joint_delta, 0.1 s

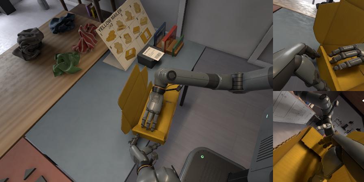R joints 22 19 -24 99 80 -79 -66, 490 22 38, 1 39 -92, -20 90 38, 96, tips 18 -24 117, 30 110 121, 6 111 122, -18 111 119. L joints -14 38 -15 131 45 -51 60, 462 138 60, 0 -80 -60, -96 -16 21, 90, tips 16 8 123, 28 -94 127, 6 -102 125, -18 -103 121. Torso joints 661. Base. Camera 328 303 794, 36 -42 -83, -84 -53 -10

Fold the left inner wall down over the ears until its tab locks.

R499501493496488503506500t501497498i500500500m500499501r500500500 L461442473503369552510502t499500500i501493498m500500500r500501500 B500500500
